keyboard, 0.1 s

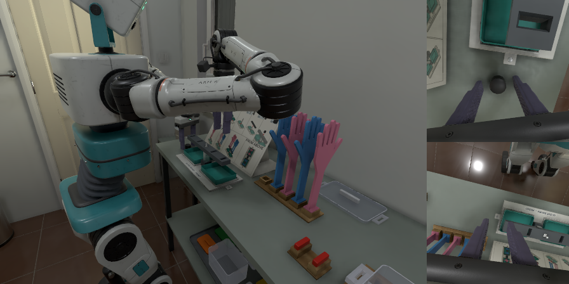R 32 236 675, -1 100 -1, -59 0 81, 38. L -129 480 1074, 0 100 0, -68 0 -73, 62. Base. Camera 497, 1 39 92, 100 -2 0

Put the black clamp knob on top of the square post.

L> x40
